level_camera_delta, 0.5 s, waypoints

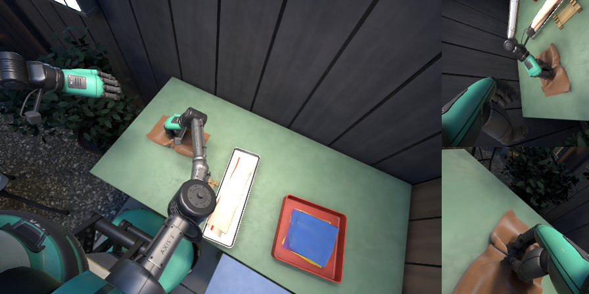R -158 786 426, 0 100 -1, -91 0 43, 0, tips 14 41 122, 23 55 124, 6 56 124, -10 43 56, -22 41 51. L -345 531 429, -2 87 49, -100 -1 -2, 52, tips 15 -14 124, 21 -80 125, 4 -80 125, -13 -81 121, -27 -83 109. Base. Camera 1560, 5 90 43, 100 -5 0

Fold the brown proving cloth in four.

R502490499500500500500t502509497i499495498m500495498r500499500l500500500 L500500500500500500499t500500500i500500500m500500500r500500500l500500500 B500500500
